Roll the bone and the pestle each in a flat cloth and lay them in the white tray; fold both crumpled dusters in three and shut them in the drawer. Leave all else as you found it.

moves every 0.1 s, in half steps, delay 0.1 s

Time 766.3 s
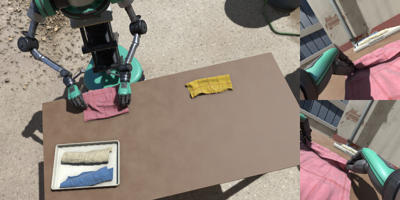C565 R375832398538575447521437425000t515542626i522553626m504547626r487547622l472549609e284799492 L432831397486575436490563577000t515462626i520448626m504449626r487454622l473451609e456816529

R499504506
hold
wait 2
Rt501517495i499492497m500498498r500502500l500501500 Lt502484494i500508497m500503498r500498500l500499500
Rt500505498i499500499m500506500r500507500l499505500 Lt501494497i501500499m500497499r500493500l499493501
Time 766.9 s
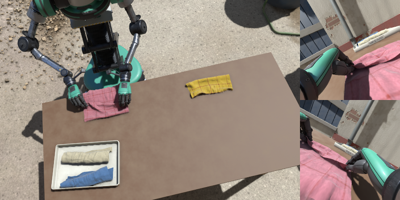C565 R375832399538576447521437425000t515542626i522553626m504547626r487547622l472549609e284800493 L432831397486575436490564577000t515462626i520448626m504449626r487454622l473451609e456817530

Rt500491499i499508499m500516502r500514500l500513500 Lt500505499i501491500m500490500r499482502l499487500
Rt501489499i499511499m500513500r500515500l500516501 Lt500508499i500487501m500487500r500488500l500486500
Rt501487498i499507497m500510499l501511500 Lt500509499i500486499r501493499
Rt500492499i500507499m500505499l501506500 Lt500505500i500493499r501496499l501494500
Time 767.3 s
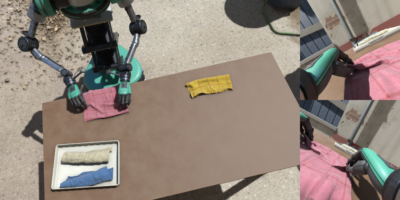C565 R375832399538576447521437425007t515536625i521558626m504560626r487560622l472561610e284800493 L432831397486575436490564577009t515466625i521443626m504440625r487439623l472439609e456817530

Rt500497500
Ri500502501
Ri500500501 L500498500
R500498500
hold
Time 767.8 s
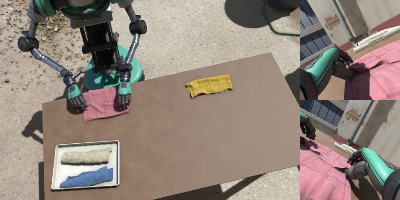C565 R375832399538576447521437425020t515529625i521564625m504564625r487564622l473567610e284800493 L432831397486575436490564577020t515471625i521436625m504435625r488436622l473433609e456817530

L500498500
R500498500 L500496500
R500496500
R498496500 L502496502
L504498503
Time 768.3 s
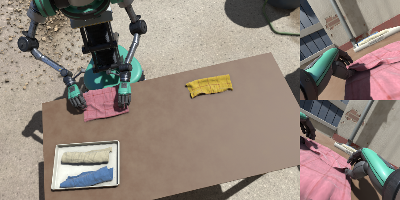C565 R375832399538576447521437425020t515529625i521564626m504564625r487564622l473567610e284800493 L432831397486575436490564577020t515471625i521436625m504435625r488436622l473433609e456816529

R494498501 L507498504
R488498500 L514498503
R482498498 L521496506
R480496498 L525496507
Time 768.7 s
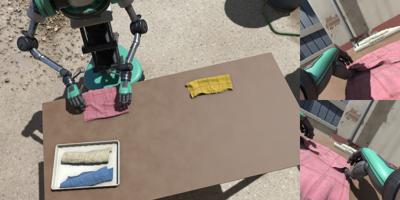C565 R374832399538576447521437425020t515529625i521564626m504564625r487564622l473567610e283799493 L433831398486575436490563577020t515471625i521436625m504435625r488436622l473433609e457816530

R480496498 L527496510
R478494498 L527496510
R480494500 L526494512
R479488502 L522490511
